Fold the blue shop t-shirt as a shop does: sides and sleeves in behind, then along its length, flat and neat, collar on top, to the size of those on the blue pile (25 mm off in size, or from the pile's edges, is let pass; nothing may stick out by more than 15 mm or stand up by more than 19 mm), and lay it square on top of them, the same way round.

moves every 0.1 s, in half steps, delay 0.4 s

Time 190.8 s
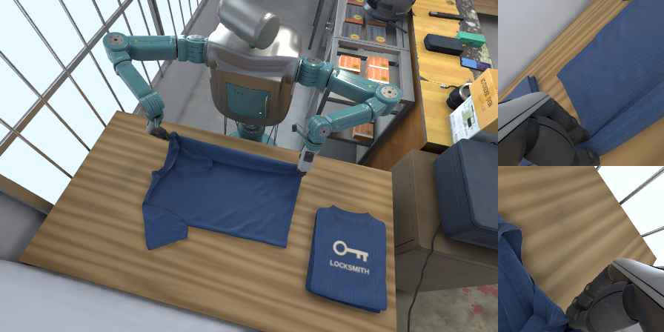C560 R420737420549587504413548514000t511541624i522547625m501551625e380669473 L563737384505598520523480595002t517467625i522450625m507451625e634677424

hold
hold
hold
hold
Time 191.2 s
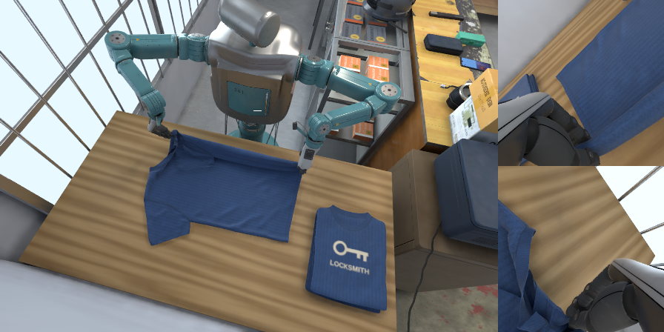C560 R420737421549587504413548514000t511541624i522547625m501551625e381669476 L564737385505598520523479595002t517467625i522450625m507451625e635677428

R499502502 L499504502
R499506502 L501508503
R499514502 L501514503
R501520503498500499500 L501520504
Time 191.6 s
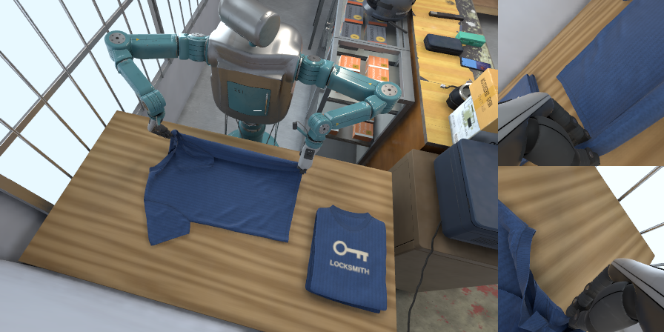C560 R420737421549587504413548514000t511541624i522547625m501551625e380669476 L564737385505598520523479595002t517467625i522450625m507451625e635677428

R501524504 L502526505
R500528506 L502530505
R500530506497500501500 L502534507
R500530506 L502534507
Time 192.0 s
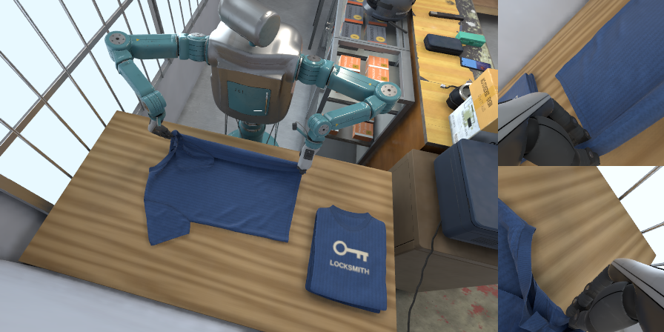C560 R420739422549587504413548514000t511541624i522547625m501551625e380669476 L564739386505598520523479595002t517467625i522450625m507451625e635678428

R498530506 L502532507
R499528504498500499500 L502532505
R499526504 L502530505
R501522504 L501524504
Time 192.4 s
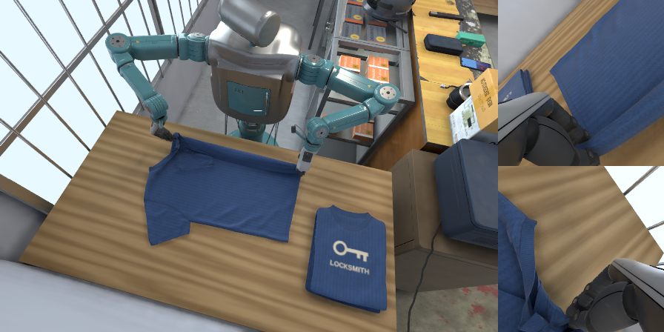C560 R420745423549587503413548513000t511541624i522547625m501551625e380672477 L564746387505598520523479595002t517467625i522450625m507451625e635679428

R499516502499500502500 L501516504
R500510500 L501510503
hold
L500502500
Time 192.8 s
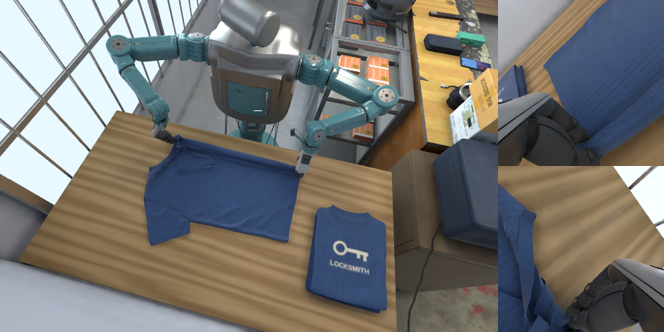C560 R420751424549587502413548513000t511541624i522547625m501551625e380674477 L565752389505598520523479595002t517467626i522450625m507451625e635681428

hold
hold
hold
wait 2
R498500499
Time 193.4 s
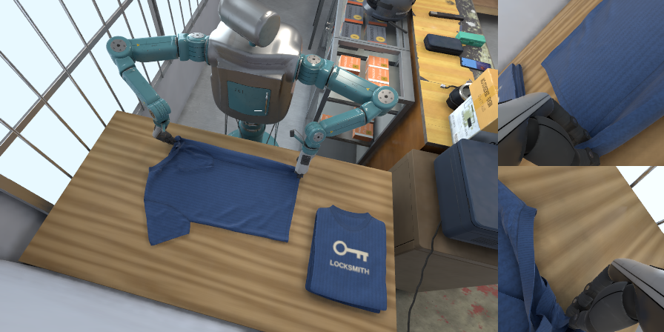C560 R420753424548588502413548512000t511541624i522547625m501551625e380675477 L565754389505598520523479595002t517467626i522450625m507451625e635682428

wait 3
R497500501t508536481i497479488m504490494 Lt503460481i497523488m498509494
R496500501t505512494i499502500m503504499 Lt500481493i499500499m498494499
R494500500t504482501i500525503m500523501 Lt499509499i500479501m499479501
R494498500t504472501i500531501m500526500 Lt499521499i500472500m501476501
R495496502t504468500i499526499m500522499 Lt499526499i500477498m501479500
R495496502t501483499i500514498m501510499 Lt500515500i500485499m500486500
R495498502t500495499i500505499 L500498500t500504500i500494500m500493500
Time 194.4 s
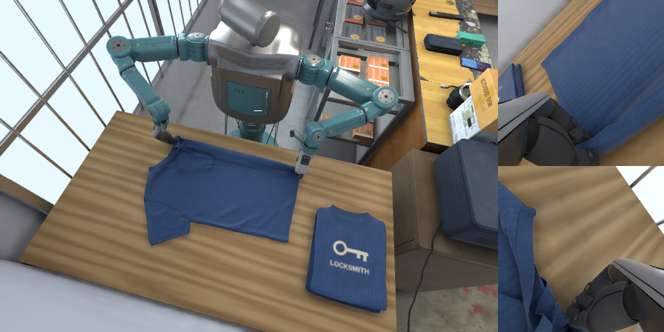C560 R420753424548588502413548512000t511542624i521548625m505555626e380675477 L565754389505598520523479595003t516467625i521449626m503449624e635682428

R494498500 Li500498500
R494496500
R495496502
R495498502
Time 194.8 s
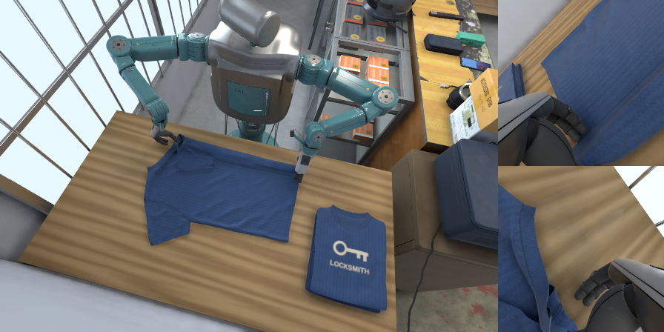C560 R418752424548588502413548512052t516513624i521579625m504580625e379675478 L565754389505598520523479595051t515488624i521421625m504422625e635682428

R495498502
R494496500 L500498500
R494496500
R496496501 L500498500
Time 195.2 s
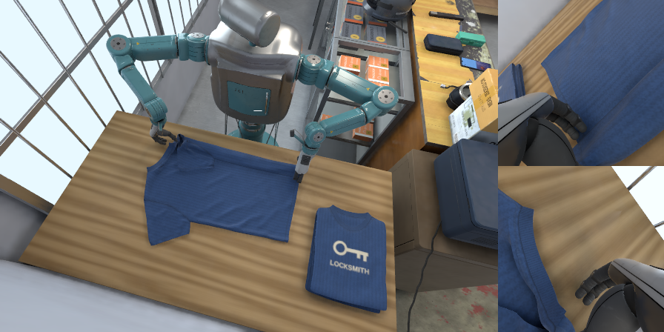C560 R417752425548588502413548512052t515513624i521580625m504581625e379675480 L565754389505598520523479595052t515487624i521420625m504420625e635682428

R497494503499498502500 L503496499
R497488503499496502500 L504490499
R496482505499494504500 L504486499498500499500
R493476506501494504500 L504482499497500501500
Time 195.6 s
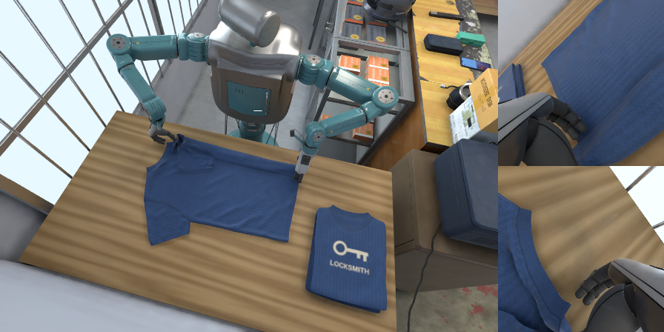C560 R416751425548588502413548512052t515513624i521580625m504581625e379675481 L565754389505598520523479595052t515487624i521419625m504420625e635682428

R492472505500492506500e499484508 L506480500
R492468505500490506500e502484507 L509476499
R490464505502490507500 L509472499498500499500
R489462507501486509500 L507468498
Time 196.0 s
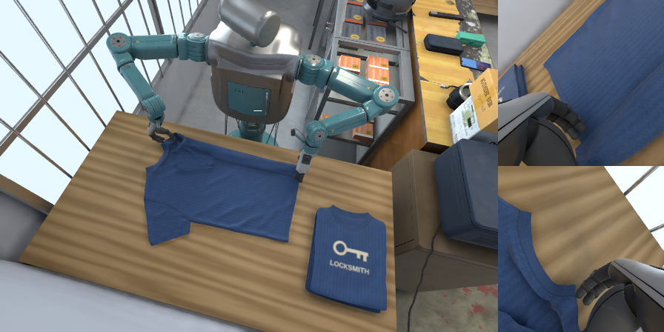C560 R415748426547588502412546510052t515513624i521580625m504581625e379675482 L565752389505598520523480595052t515487624i521419625m504420625e635682429

R490460505498482510500 L507468498497500501500
R490460498495476509500 L508466496497500501500
R491460497493472508500 L508464496497500501500
R489460494493470508500 L505462493497500501500
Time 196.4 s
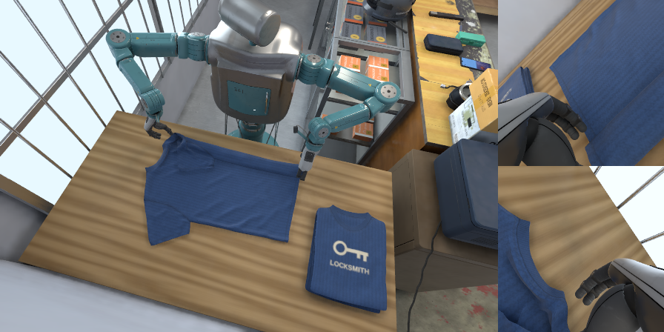C560 R413742427542591505409542504052t515513624i521580625m504581625e378672484 L567747389505598518523481595052t515487624i521419625m504420625e637680432

R491462490493468508500 L503462492496500501500
R492462486493466508500 L501460492
R493464485495466509500 L500460494498500499500
R494466481493468508500 L497460490497500501500
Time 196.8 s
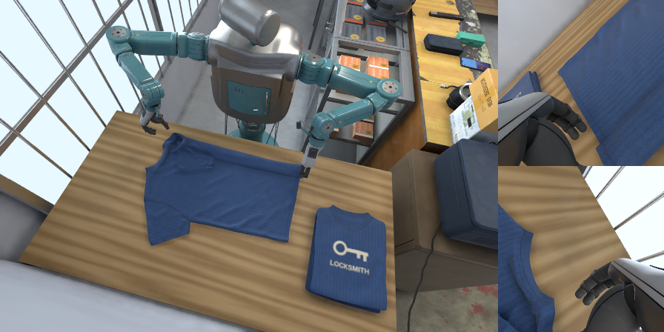C560 R410733427535593509407535487052t515513624i521580625m504581625e378671488 L568739388504599517524483596052t515487624i521419625m504420625e639679435

R495468479493468508500 L495462490497500501500
R495470479493468508500 L495462490496500501500
R496472477493470508500 L495462490
R497476478493470508500 L493466489497500501500
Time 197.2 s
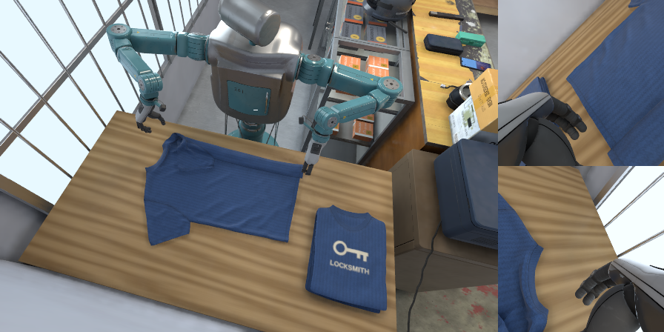C560 R408725425526596512412529463052t515513624i521580625m504581625e378670490 L569731386504599514524485596052t515487624i521419625m504420625e639678436

R497478478493472508500 L493466489
R497478478493474506500 L493470491497500501500
R499480478493476506500 L493470491
R499482480493478506500 L495474492498500499500
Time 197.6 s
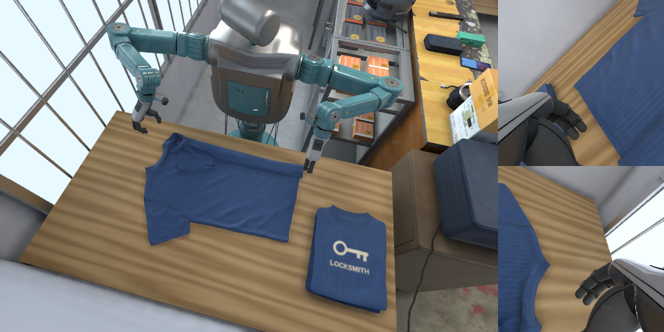C560 R407719420517598512421521442052t515513624i521580625m504581625e378669491 L568723384503599512524488596052t515487624i521419625m504420625e638676435

R498484482496482505500 L495478492498500499500
R498488487497484503500 L496482494
R500492489497488503500 L498484495497500501500
R500494494497492503500 L497490497
